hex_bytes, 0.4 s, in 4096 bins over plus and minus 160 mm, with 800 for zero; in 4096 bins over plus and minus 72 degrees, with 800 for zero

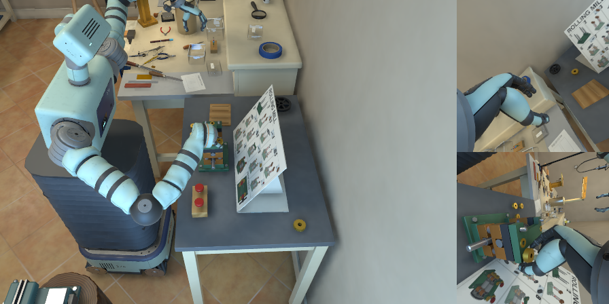R -38 949 883, 50 85 18, -34 0 94, 22, tips 13 15 104, 13 63 105, 5 36 62. L -138 731 1309, 0 100 0, -99 0 -14, 48, tips 13 -9 104, 17 -69 106, 4 -70 105. Base. Camera 1113, 0 75 66, 100 0 0

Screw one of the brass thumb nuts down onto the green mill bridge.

80A80C802800800800CFB7FB83B8008017C9800800800800800800800800800800660800800800800800800800800800800800800
